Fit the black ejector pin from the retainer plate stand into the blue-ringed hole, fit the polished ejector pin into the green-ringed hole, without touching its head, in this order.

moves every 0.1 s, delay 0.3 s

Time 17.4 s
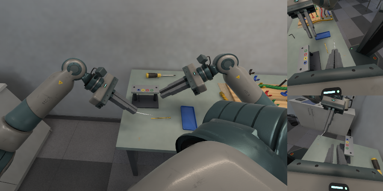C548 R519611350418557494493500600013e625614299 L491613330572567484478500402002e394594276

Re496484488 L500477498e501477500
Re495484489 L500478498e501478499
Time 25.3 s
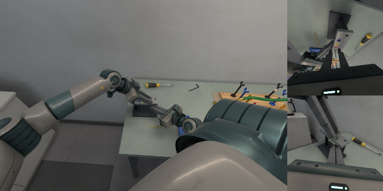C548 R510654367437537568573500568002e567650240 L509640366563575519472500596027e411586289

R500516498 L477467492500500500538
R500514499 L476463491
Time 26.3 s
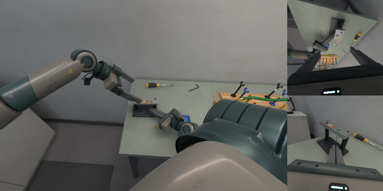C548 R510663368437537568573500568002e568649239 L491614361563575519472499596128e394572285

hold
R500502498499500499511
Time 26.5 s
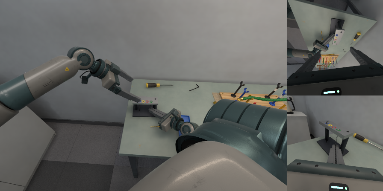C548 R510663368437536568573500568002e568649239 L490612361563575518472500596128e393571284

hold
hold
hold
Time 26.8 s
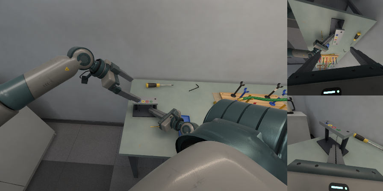C548 R510663367437536568573500568002e568649238 L490612361563575518472500596128e393570284

R504497494
R511495487
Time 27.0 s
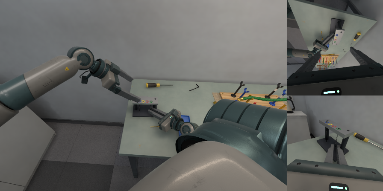C548 R510664367437537568573500568013e568649238 L490612360563575518472500596128e393570284

R518492480500498500500
R521489475499496499500
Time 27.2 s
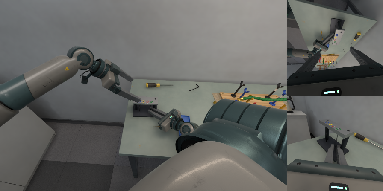C548 R510664367437538568573500568013e568649238 L490612360563575518472500596128e393570284

R521484470498489497528
R519478463497481495500
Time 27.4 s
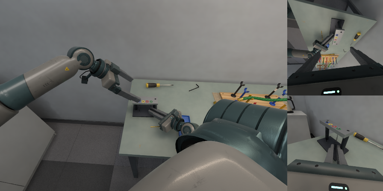C548 R511663366437538568573500568013e569648237 L490612360563575518472500596128e393570284

R513472457497473494540
R506468452496469494540
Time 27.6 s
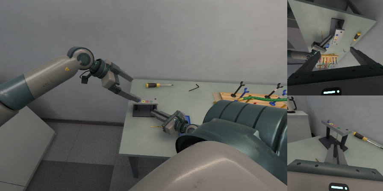C548 R515662362436538566572500570013e574645234 L490612360563575518472500596128e393570284

R501469454496470494540e568465534
R499472460497473496540
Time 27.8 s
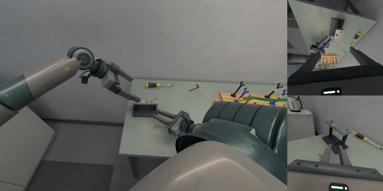C548 R519659356431541560565499576041e585641234 L490612361563575518472500596128e393570284

R498480471498481497533
R498488483499489499500
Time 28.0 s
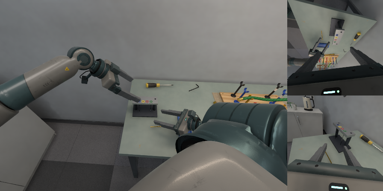C548 R520653348423545545550499586081e600633238 L490612361563575518472500596128e392571284

hold
hold
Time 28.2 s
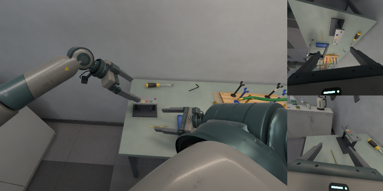C548 R520647339418549528532500595128e613626245 L490612360563576518472500596128e392570284

hold
hold
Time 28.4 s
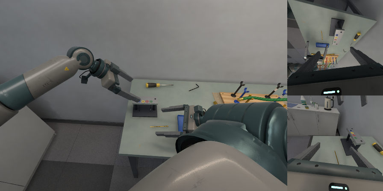C548 R520646337417550523527500596128e614625246 L490612360563575518472500596128e392570284

hold
hold
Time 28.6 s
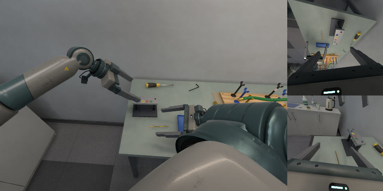C548 R519645336416550522526500597128e615625247 L490612360563575518472500596128e392570284

hold
hold
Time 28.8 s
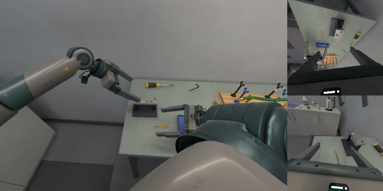C548 R520645336416550522526500597128e615625247 L490612360563575518472500596128e392570284

hold
hold
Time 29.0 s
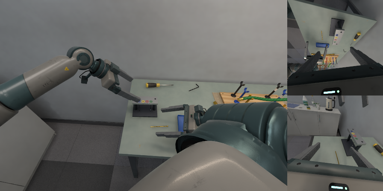C548 R519645336416550522526500597128e615625247 L490612360563575518472500596128e392570284

hold
hold
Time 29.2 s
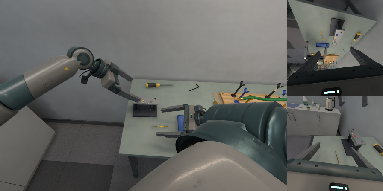C548 R519645336416550522526500597128e615625247 L490612360563575518472500596128e392570284

done
